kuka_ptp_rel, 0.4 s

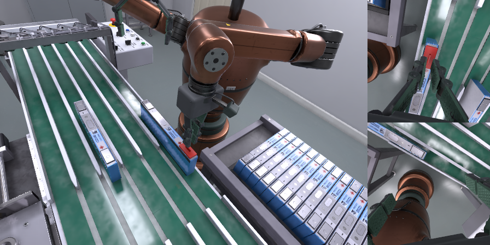R joints 127 92 -76 104 -56 115 -133, 411 -303 312, 0 0 -100, 0 -100 0, 138. L joints 121 24 -79 69 112 -94 115, 658 -98 155, 0 0 -100, 71 -71 0, 12. Torso joints 250. Camera 1017 -113 577, -70 -2 -71, -15 98 11

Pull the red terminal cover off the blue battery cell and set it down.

L: PTP_REL {A1 -0.47, A2 -0.03, A3 -0.21, A4 0.43, A5 -0.32, A6 0.53, A7 0.20}
L: GRIP(20.2)
